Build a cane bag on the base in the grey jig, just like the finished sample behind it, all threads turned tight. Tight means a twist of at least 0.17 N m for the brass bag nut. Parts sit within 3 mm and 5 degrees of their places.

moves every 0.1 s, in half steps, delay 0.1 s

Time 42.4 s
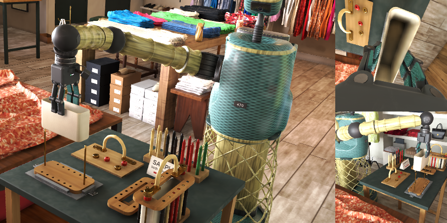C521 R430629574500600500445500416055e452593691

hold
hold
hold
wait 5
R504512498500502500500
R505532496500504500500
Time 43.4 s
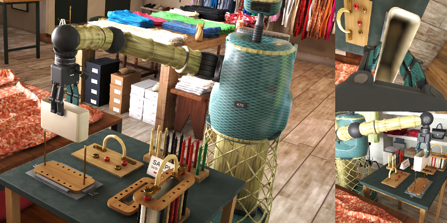C521 R429629573499600500445499416055e453593690

R504562498500502500500
R503584499500498500500
R503596499
R503598499
R502592501e487546506
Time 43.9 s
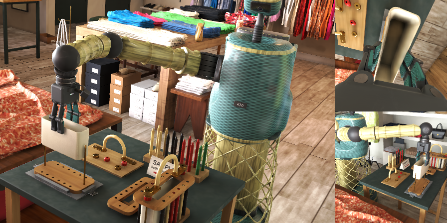C521 R430648573499600500445500417055e450601692

R502580501
R502560501
R503536499
R503520499
R502514501
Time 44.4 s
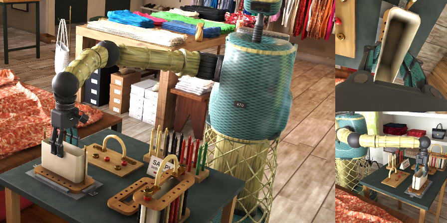C521 R430668573499600500445500417055e448610693

R502508501
hold
hold
hold
R499500502
R499500502500500500512
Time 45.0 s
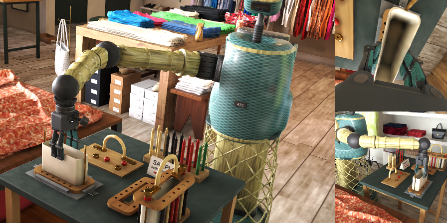C521 R430670573500600499445499417055e447611693

hold
hold
hold
R502494501
R502482501
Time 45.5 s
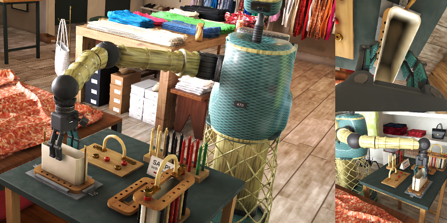C521 R430670573500600499445499417067e447611693

R502466501
R506438501500502500500
R516418505502506501460
R542428517502516501460
R565456529500528500460
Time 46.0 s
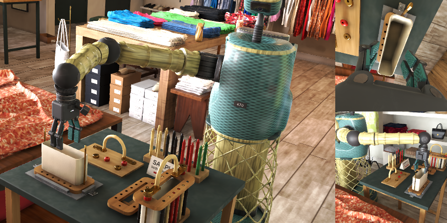C521 R431657574500600500443499418063e448605694

R578482534500534500478
R582496535501534498500
R585502534501536498500e487502532
R586502535501536498500
R584504536501536498500
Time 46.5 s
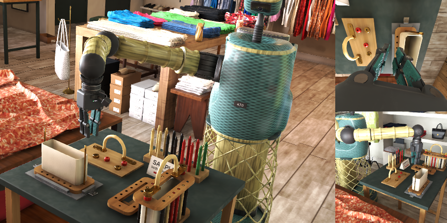C521 R451652582499600499421499439020e444601704

R584502536501536498500
R584504536501536498500
R584504536501534498500
R586502535501534498500
R586502535499536497500
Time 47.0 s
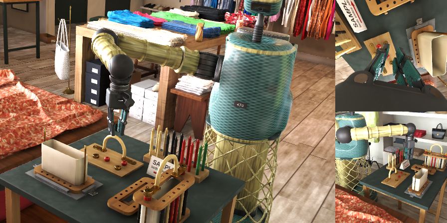C521 R474653593498600499405498468020e443599710

R585504534499536497500e497498508
R584502536502536497500e500498500
R584504536502536497500e502496497
R585504534501536498500
R585502537501536498500
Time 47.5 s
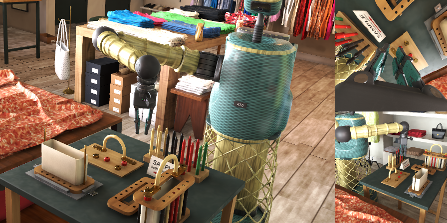C521 R497654602499600499400499502020e443598711

R585502537501536498500
R585504534501534498500
R583502533501534498500
R580502534501534498500e511488479
R576502533501532498500
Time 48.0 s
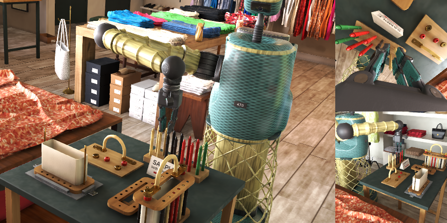C521 R520654612499600499406500535020e445593708

R561502527501526498500
R543502518501518498500
R524500508501510498500
R508500503
R502500501
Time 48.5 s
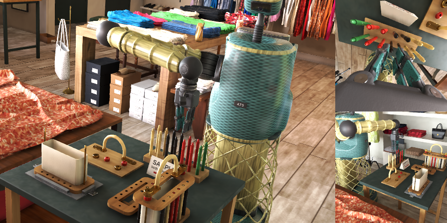C521 R534655618499600499416500555020e448590703

hold
hold
R501508498
R501518498
R500528500
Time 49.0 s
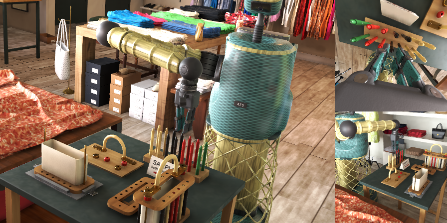C521 R534656618500600500416500555020e448590703

R500532500
R500528500
R502518501
hold
hold
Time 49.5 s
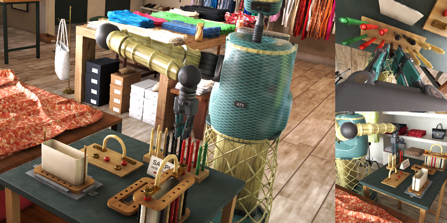C521 R534663619500600500416500555020e447592702

R501500498500500500480
R501500498
hold
hold
R502496501
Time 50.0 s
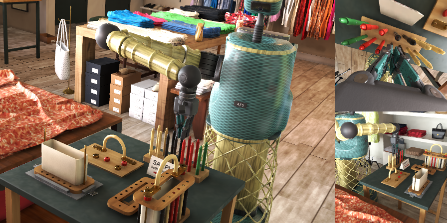C521 R534663618500600500416500555006e447593702

R500484500e498502503
R500464500
R500436500
R498412499
R492400495e509462513
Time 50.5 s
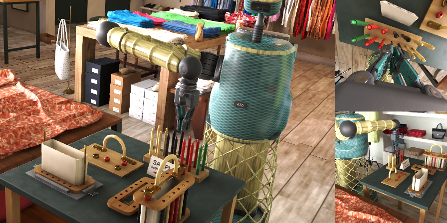C521 R534652618500600500416500555006e448590703

R481400488e507468511
R463410479e504474512
R445422470e504478512
R430442461e501490510
R418462454e497504505
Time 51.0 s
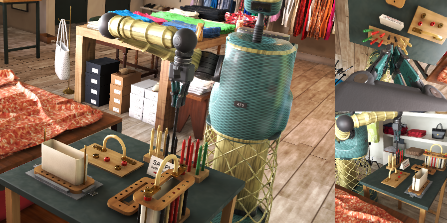C521 R524628613500600500416500555006e449582707

R411482449
R410498448
R410508448
R409514450
R409516450
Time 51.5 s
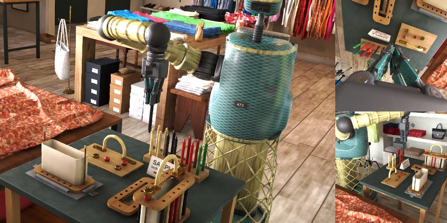C521 R499625599501600500416500555006e448584708

R410516448498500503500e501516484
R410514448e501518479
R410516448
R409514450
R409516450
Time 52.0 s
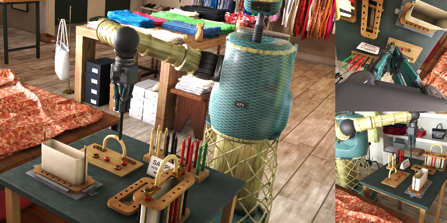C521 R473628585500600500416500555006e448588703

R411514449
R418514451
R435512461
R455508474
R475504487
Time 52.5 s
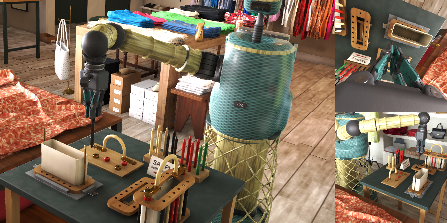C521 R452631573500600500416500555006e452590694

hold
R501500498
hold
hold
hold
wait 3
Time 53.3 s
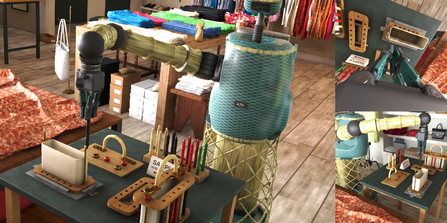C521 R450632572499600500416500555006e453590692

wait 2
R502514501
R503530499
R503556499e490530505
R503576499
R500586500
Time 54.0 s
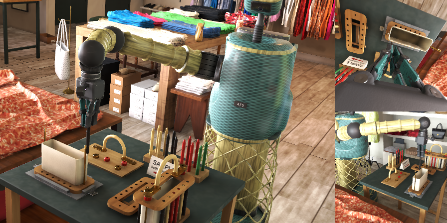C521 R450641572499600500416499555006e451594692

R500582500
R502566501
R502546501
R502530501
R503520499
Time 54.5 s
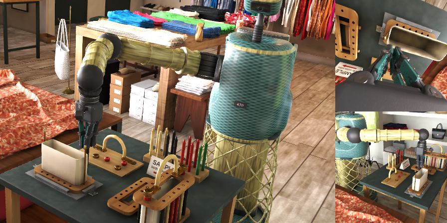C521 R450660572499600500416500555006e449601693

R503516499
R502514501
hold
hold
hold
